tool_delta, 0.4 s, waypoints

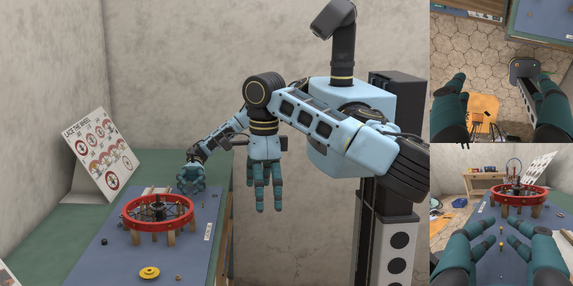R -101 617 1462, -9 20 -98, -100 0 9, 18, tips 19 -17 131, 19 17 131, -19 17 131, -19 -17 131. L 95 390 889, 0 100 0, -8 0 100, 112, tips 19 66 131, 19 -66 131, -19 -66 131, -19 66 131. Base. Camera 683, -1 30 95, 100 2 0

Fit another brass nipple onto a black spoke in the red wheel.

R486500503500499500500t500500500r500500500 L500500500500500500500 B500500500
